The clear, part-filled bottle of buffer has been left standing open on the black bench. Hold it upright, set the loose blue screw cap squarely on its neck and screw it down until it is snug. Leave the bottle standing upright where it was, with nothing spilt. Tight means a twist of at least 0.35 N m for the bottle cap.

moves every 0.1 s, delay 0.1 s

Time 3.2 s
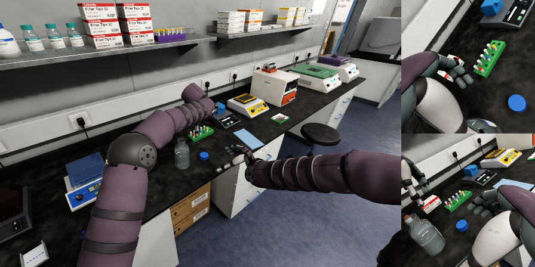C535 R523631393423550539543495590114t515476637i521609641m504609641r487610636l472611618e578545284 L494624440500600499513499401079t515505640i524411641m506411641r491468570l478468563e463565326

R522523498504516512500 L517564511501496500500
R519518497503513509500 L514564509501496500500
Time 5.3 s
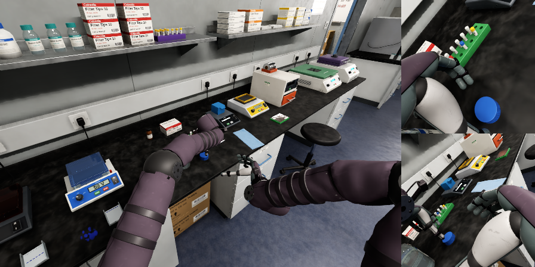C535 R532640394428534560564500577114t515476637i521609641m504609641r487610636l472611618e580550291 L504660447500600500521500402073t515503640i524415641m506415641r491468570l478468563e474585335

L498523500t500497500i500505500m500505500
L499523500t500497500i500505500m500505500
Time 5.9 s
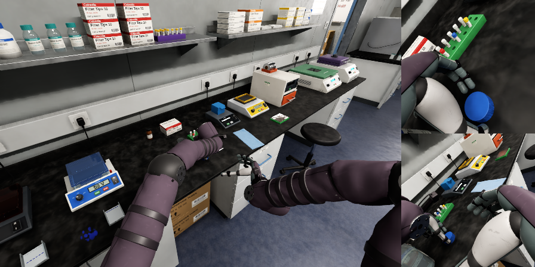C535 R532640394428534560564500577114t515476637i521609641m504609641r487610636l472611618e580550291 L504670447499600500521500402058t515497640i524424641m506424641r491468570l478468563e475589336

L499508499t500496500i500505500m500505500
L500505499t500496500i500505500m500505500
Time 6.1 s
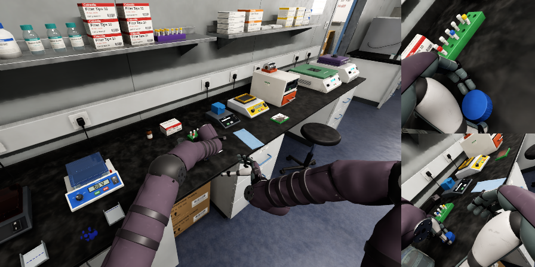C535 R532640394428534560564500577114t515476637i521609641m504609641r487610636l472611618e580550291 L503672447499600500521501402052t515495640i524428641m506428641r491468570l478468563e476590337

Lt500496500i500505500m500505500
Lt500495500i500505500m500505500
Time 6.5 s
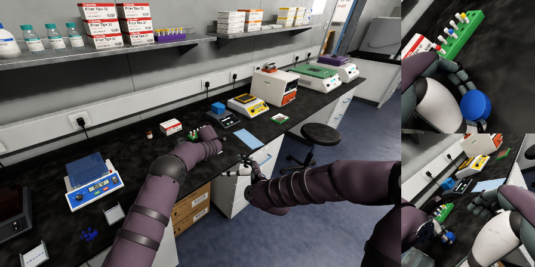C535 R532640394428534560564500577114t515476637i521609641m504609641r487610636l472611618e580550291 L503673448499600501521501402044t515492640i524433641m506433641r491468570l478468563e476590337

Lt501484498i499507498m500506497r500500497l500499497
Lt501474495i498512496m500511495r500500496l500500497
Lt502472495i498514496m500513495l500500497
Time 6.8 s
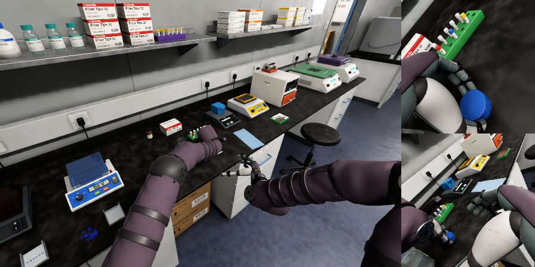C535 R532640394428534560564500577114t515476637i521609641m504609641r487610636l472611618e580551291 L504673447499600500521501402042t515490640i524432641m506433640r491468568l478468561e476590337

Lt502471494i498516495m499515495r500499496l500499497
Ll500499497
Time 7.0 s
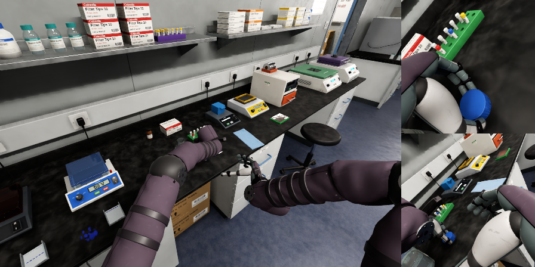C535 R532640394428534560564500577114t515476637i521609641m504609641r487610636l472611618e580551291 L504673447499600500521501402041t515489639i524433641m506433640r491467566l478468559e476590337

Lt501479497i498512497m500511497r500499497l500499497
Lt501480497r500499497l500499497
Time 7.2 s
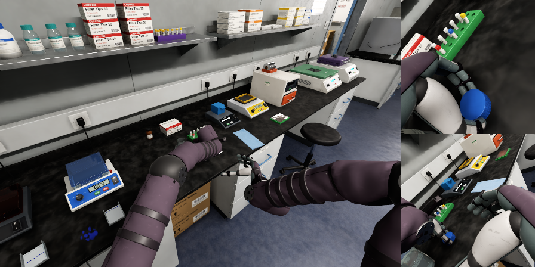C535 R532640394428534560564500577114t515476637i521609641m504609641r487610636l472611618e580551291 L504673447499600500521501402041t515489639i524433640m506434640r491467564l478467557e476590337

L499496499r500499497l500499497
L499492499r500499497l500499497
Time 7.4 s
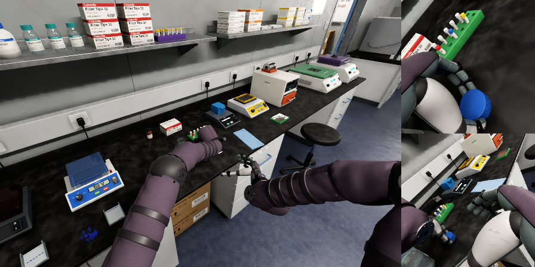C535 R532640394428534560564500577114t515476637i521609641m504609641r487610636l472611618e580551291 L504673447499600501521501402041t515490640i524433641m506433641r491466562l478466555e476590337

L499484499500499500500t501479497r500499497
L499473498500498500500
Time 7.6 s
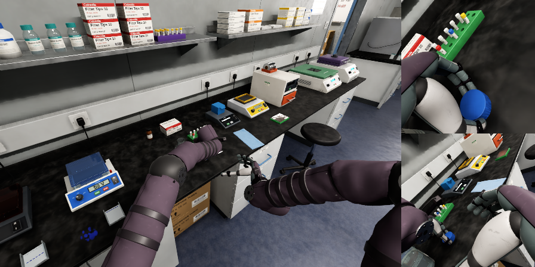C535 R532640394428534560564500577114t515476637i521609641m504609641r487610636l472611618e580551291 L503672447499600500522501402041t515490640i524433641m506433641r491465560l478466553e476589337

L498460498500496499500r500499498l499499499
L495449497499494499500
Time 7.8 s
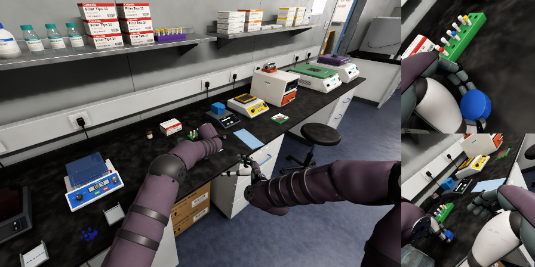C535 R532640394428534560564500577114t515476637i521609641m504609641r487610636l472611618e580551291 L503668447499600500523501403041t515490640i524433641m506433641r491465558l478466553e475587336

R498499500 L493441495499490500500
R496499501 L491436494499487500500
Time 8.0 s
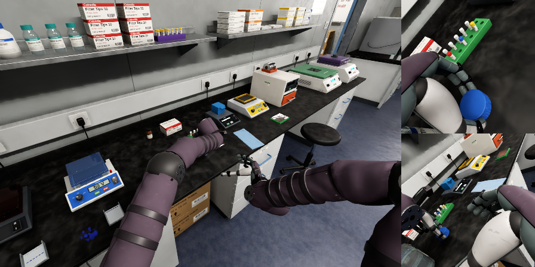C535 R532640394428534560564500577114t515476637i521609641m504609641r487610636l472611618e580551291 L503659447500600500526500404041t515490640i524433641m506433641r491464558l477465552e475584335

R489499505 L490435493500484500500t501478497
R481499510 L488433493500483500500t501475496i499514496m499512495
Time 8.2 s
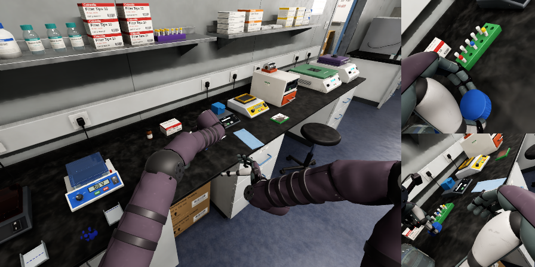C535 R532640394428534560564500577114t515476637i521609641m504609641r487610636l472611618e580551292 L501649446500600500534500406041t515490640i524433641m506433641r491464557l477465552e475581333

R469498517 L486437491500482500500t501472495i498515496m499514495
R458498523 L483443490500483500500t502471494i498515495m500514494
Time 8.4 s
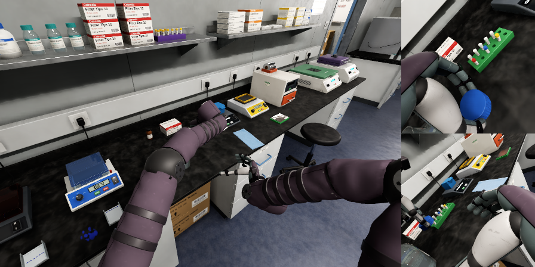C535 R530640395428534560564500577114t515476637i521609641m504609641r487610636l472611618e579551293 L500641446500600500541500409041t515490640i524433641m506434641r491464557l477465552e476580333

R449497528 L477455487499483501500
R444497531 L471468484499484501500i498515495
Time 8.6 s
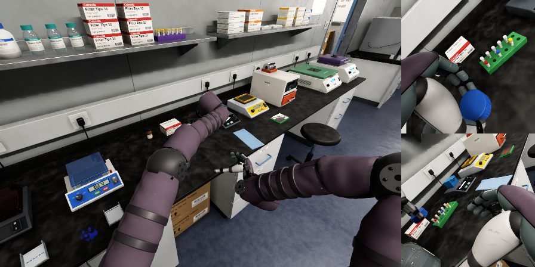C535 R524639399428534560564500577114t515476637i521609641m504609641r487610636l472611618e576552296 L497631445501600500550500413041t515489640i524433641m506434640r491464557l477465552e477580332

R443498531 L465482480499485501500e482473488
R445500531500499499500 L459493477500486500500t501474495i498513496m499512495r500499500
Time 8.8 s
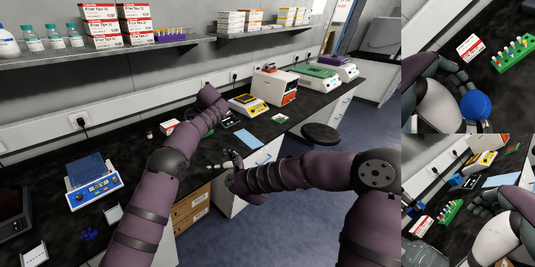C535 R513639406428534560564500577114t515476637i521609641m504609641r487610636l472611618e568555303 L492624442500600500559500420041t515490640i524433641m507434640r491464557l477465552e475575330

R448504529 L458499476500487500500t501479497i498511497m499510497
R454510527 L461502478500489500500
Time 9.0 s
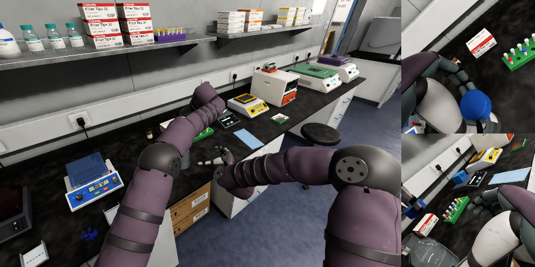C535 R504639411427534560564500577114t515476637i521609641m504609641r487610636l472611618e563558308 L485623438500600500566500425041t515490640i524433641m506434640r491463557l477465552e470568327

R463515523 L469503482500491500500t501477496
R472519518 L477502487500493500500t501479497m500510496
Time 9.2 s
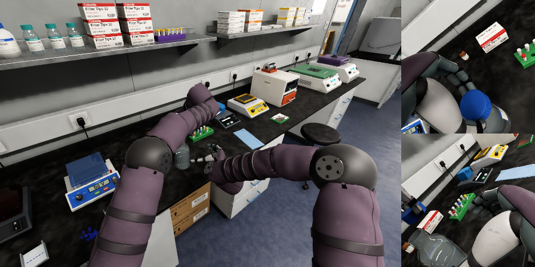C535 R496641416427535559563500578114t515476637i521609641m504609641r487610636l472611618e558562312 L479623435500600500570500429041t515490640i523433641m506434641r491463557l477465552e468564324

R480518513 L486501491
R488515509 L493500495
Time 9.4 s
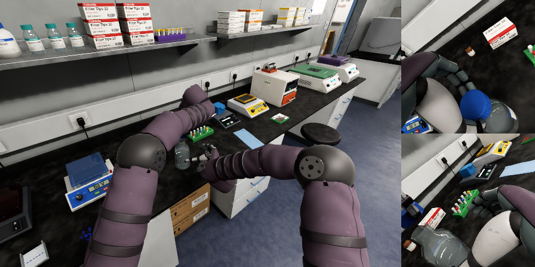C535 R492644419427535559563500578114t515476637i521609641m504609641r487610636l472611618e555565315 L475624433501600500573500432041t515490640i523433641m506434641r491463557l477465552e466562323

R493509505 L497499497499499501500
hold
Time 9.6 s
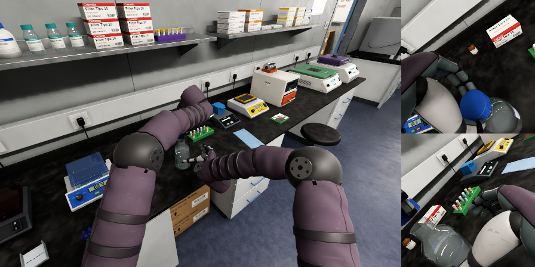C535 R490647421427535559563500578114t515476637i521609641m504609641r487610636l472611618e554567317 L474624432501600500574500432041t515490640i523433641m506434641r491463557l477465552e466562323

hold
hold
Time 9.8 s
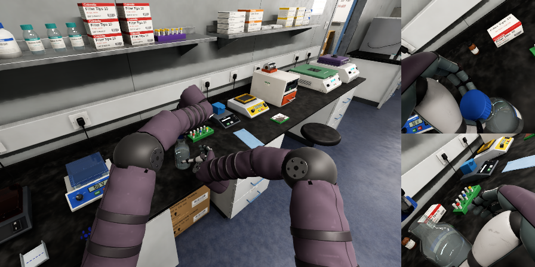C535 R489648421427535559563500578114t515476637i521609641m504609641r487610636l472611618e553568317 L474624432500600500574500433041t515490640i523433641m506434641r491463557l477465552e466562323

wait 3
R501499499 L502499499
R502499499
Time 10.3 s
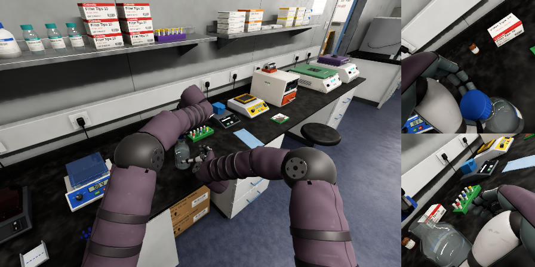C535 R489648421427535559563500577114t515476637i521609641m504609641r487610636l472611618e553568317 L474624432500600499574500433041t515490640i523433641m506434641r491463557l477465552e466562323

hold
hold
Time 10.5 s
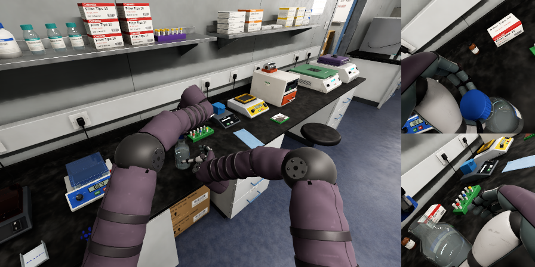C535 R489648421427535559563500577114t515476637i521609641m504609641r487610636l472611618e553568317 L475624432500600499574500433041t515490640i523433641m506434641r491463557l477465552e466562323

hold
R495501503t500504502i500495500m500495500r500495500l500496502 L500499499501498500500
R490503507501501501500 L500500499501495500500
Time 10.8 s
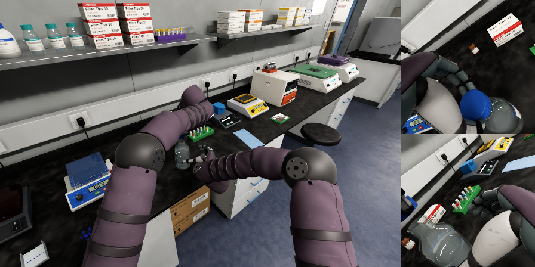C535 R490648421427535559563500577114t515476637i521609641m504609641r487610636l472611618e553568317 L475624432500600499574500433041t515490640i523433641m506434641r491463557l477465552e466562323

R483506512i500495500m500495500r500495500 L500501499501490500500
R479509516t500508501i500495500m500495500r500495500l500493501 L500502499500486500500
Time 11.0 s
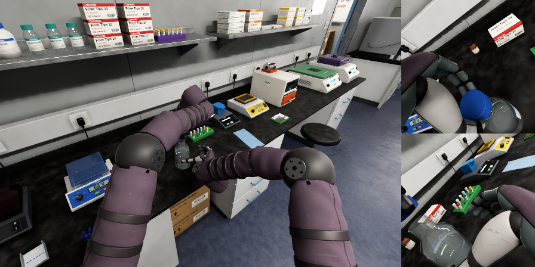C535 R488648422427534560563500577112t515479639i521605641m504606640r488606636l472608620e553569318 L475624433500600500575500434041t515490640i523433641m506434641r491463557l477465552e467562323

R478509518i500495500m500495500r500495500 L500503498500481500500
R478510518t500506500i500495500m500495500r500495500l500495500 L500504498500478500500
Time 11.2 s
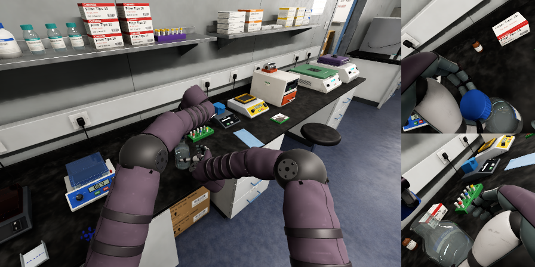C535 R484650425428534560564500577102t515484640i521601641m504602640r488602636l472602621e548573321 L475625433500600500581500442041t515490640i523433641m506434641r491463557l477465552e470566325

R478509517t500505500i500495500m500495500r500495500l500496499 L500504498500478500500
R478509516t500505500i500495500m500495500r500495500l500496500 L500504498500480500500t501477497i499512496m500511496
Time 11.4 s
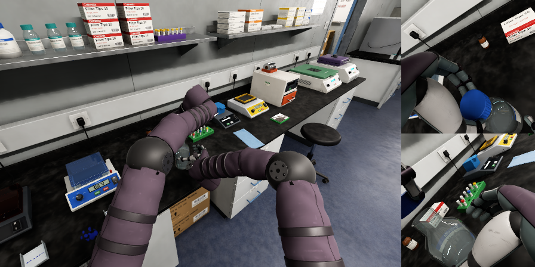C535 R480652429428534560564500577096t515487640i521598641m504599640r488599636l472600621e545576322 L475625432500600500588500453041t515490640i523433641m506434641r491463557l477465552e472570328

R482507514t500505500i500495500m500495500r500495500l500495500 L500503498500485500500t501479497m500510496
R485505510t500505500i500495500m500495500r500495500l500495500 L500502498500489500500
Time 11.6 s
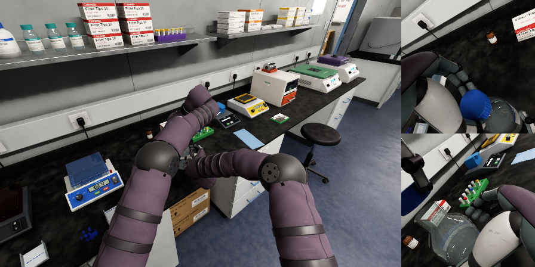C535 R477653432428534560564500577089t515491640i521595641m504595640r488596636l472597621e542579324 L474626433500600500593500463041t515490640i524433641m506434641r491463557l477465552e475575330

Rt500505500i500495500m500495500r500495500l500495500 Li498511497
Rt500505500i500495500m500495500r500495500l500495500
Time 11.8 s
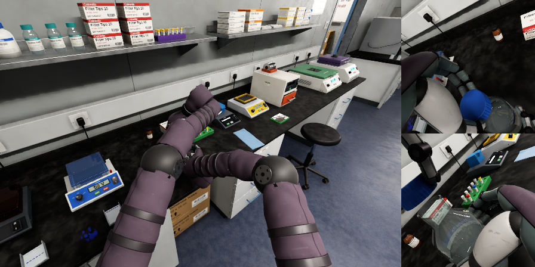C535 R475654433428534560564500577084t515494640i521592641m504593640r488593636l472594621e541580324 L475626432500600500595500467041t515490640i524434641m506434640r491463557l477465552e475576330

R499499500t500505500i500495500m500495500r500495500l500495500
R500499500t499500500i500495500m500495500r500495500l500495500
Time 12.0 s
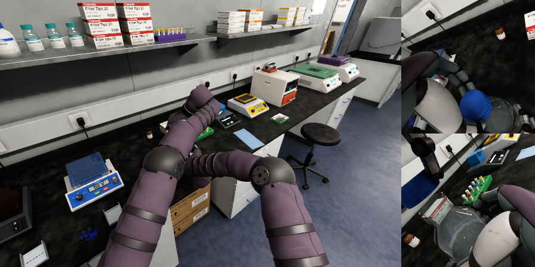C535 R474655434428534560564500577078t516496640i521589641m504590640r488590636l472591621e540581324 L474627432500600500595500470041t515490640i524433641m506434640r491463557l477465552e476578331

Ri500495500m500495500r500495500l500495500
Rt500499500i500495500m500495500r500495500l500495500
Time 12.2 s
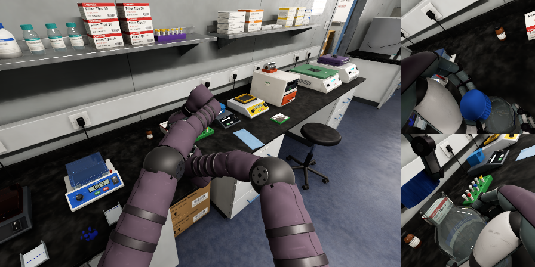C535 R474655434428534560564500577074t515497640i521586641m504586640r488587636l472587621e540581324 L474627432500600500595500470041t515490640i524433641m506434640r491463557l477465552e476578331

Ri500495500m500495500r500501500l500495500
Ri500495500m499500500l500495500
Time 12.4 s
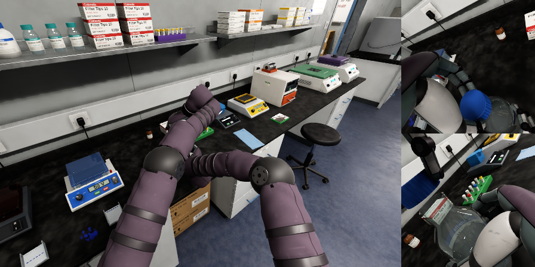C535 R474655434428534560564500577072t515495640i521582641m504583641r488585636l472583621e540581324 L474627432500600500595500470041t515490640i524433641m506434640r491463557l477465552e476578331

Rt500507501i500498500m500499500r500499500l500498500
Rt500518501i500493499m500496499
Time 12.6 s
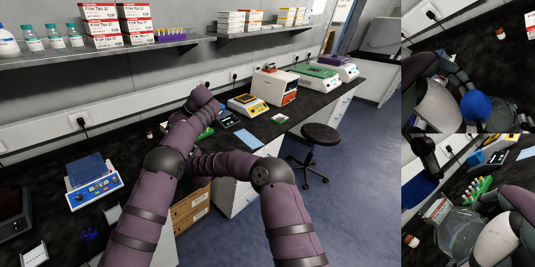C535 R474655434428534560564500577072t515495640i521581641m504583641r488586636l472580621e540581324 L474627432500600500595500470041t515490640i524433641m506434640r491463557l477465552e476578331

Rt501528499i500487498m500492498r500497500
Rt501529498i499485497m500491498r500496500l500498500
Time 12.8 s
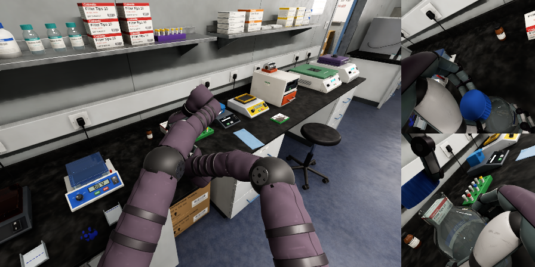C535 R474655434428534560564500577070t515497640i521582641m504583641r488585636l472580621e540581324 L474627432500600500595500469041t515490640i524433641m506434640r491463557l477465552e476578331

Rt501529498i499483497m500489498
hold
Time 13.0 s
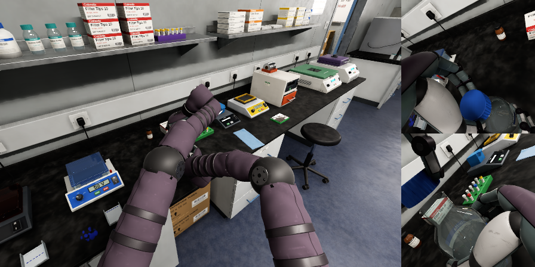C535 R474655434428534560564499577068t516499640i521581641m504583641r487585636l472580621e540581324 L474627432500600500595500469041t515490640i524433641m506434640r491463557l477465552e476578331

Rt500529498r500495499
Rl500497500
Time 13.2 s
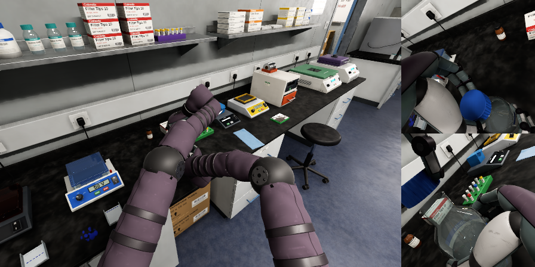C535 R474655434428534560564499577068t516499640i521581641m504583641r487585636l472580621e540581324 L474627432500600500595500469041t515490640i524433641m506434640r491463557l477465552e476578331

L500500498
L500502498501500500500
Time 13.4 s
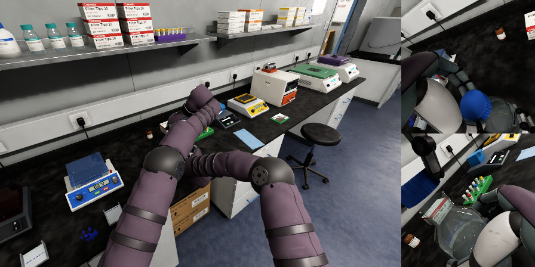C535 R474655434428534560564499577068t516499640i521581641m504583641r487585636l472580621e540581324 L474627432500600500595500469041t515490640i524433641m506434640r491463557l477465552e476578331

L500504498
L500505498
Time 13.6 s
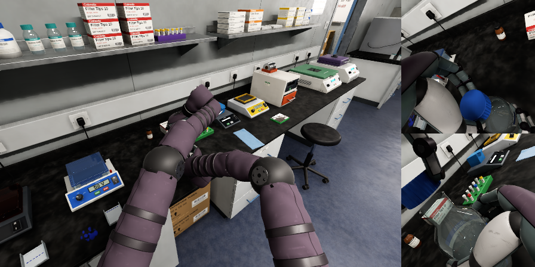C535 R474655434428534560564499577068t516499640i521581641m504583641r487585636l472580621e540581324 L475627432500600501595500469041t515490640i524433641m506434640r491463557l477465552e476577331

L500506498501500501500
L500506498
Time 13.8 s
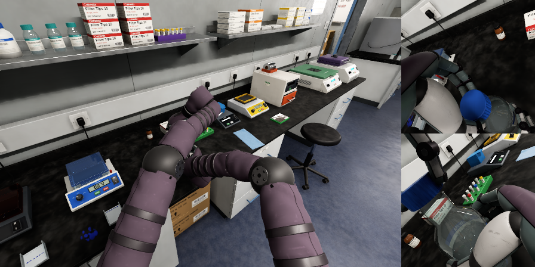C535 R474655434428534560564499577068t516499640i521581641m504583641r487585636l472580621e540581324 L474628432500600501595500469041t515490640i524433641m506434640r491463557l477465552e476577331

L500506498
L500506498
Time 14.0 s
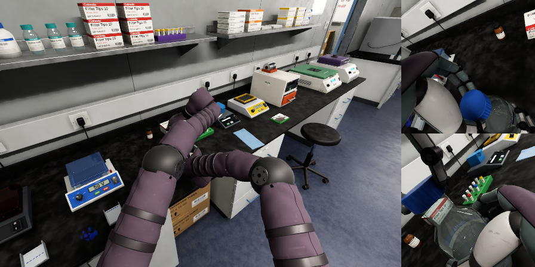C535 R474655434428534560564499577068t516499640i521581641m504583641r487585636l472580621e540581324 L475630432499600501595501469041t515490640i524433641m506434640r491463557l477465552e476576330

L500506498
L500506498
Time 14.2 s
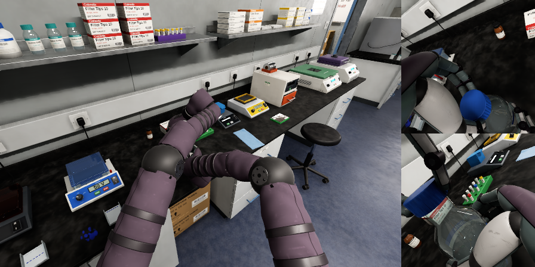C535 R474655434428534560564499577068t516499640i521581641m504583641r487585636l472580621e540581324 L474631432499600501595501469041t515490640i524433641m506434640r491463557l477465552e476576330

L500507499
Rt499529498l501498500 L500507499
